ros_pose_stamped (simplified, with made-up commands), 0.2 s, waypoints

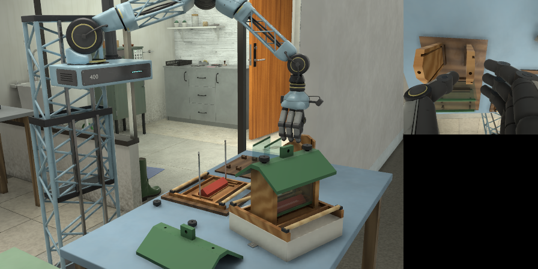R 703 494 186, 0 -6 -100, 12 -99 6, 46, tips 0 -36 175, 30 34 178, 0 34 178, -30 33 178. Base. Camera 1483 -933 609, -64 72 -25, 75 66 -3
pose: {position: {x: 0.7031, y: 0.4938, z: 0.1862}, orientation: {x: 0.998, y: 0.061, z: -0.001, w: 0.029}}
gripper: {position: 0.0464}
thumb: {thumb_x: 0.0000, thumb_y: -0.0358, thumb_z: 0.1754}
index: {index_x: 0.0303, index_y: 0.0340, index_z: 0.1780}
middle: {middle_x: 0.0000, middle_y: 0.0339, middle_z: 0.1779}
ring: {ring_x: -0.0303, ring_y: 0.0332, ring_z: 0.1779}
base: {forward: 0.0000, left: 0.0000, turn_left: 0.000}

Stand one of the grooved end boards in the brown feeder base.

pose: {position: {x: 0.7033, y: 0.4943, z: 0.1683}, orientation: {x: 0.998, y: 0.061, z: 0.004, w: 0.025}}
gripper: {position: 0.0411}
thumb: {thumb_x: 0.0000, thumb_y: -0.0328, thumb_z: 0.1754}
index: {index_x: 0.0303, index_y: 0.0300, index_z: 0.1780}
middle: {middle_x: 0.0000, middle_y: 0.0299, middle_z: 0.1779}
ring: {ring_x: -0.0303, ring_y: 0.0297, ring_z: 0.1779}
base: {forward: 0.0002, left: 0.0000, turn_left: 0.000}
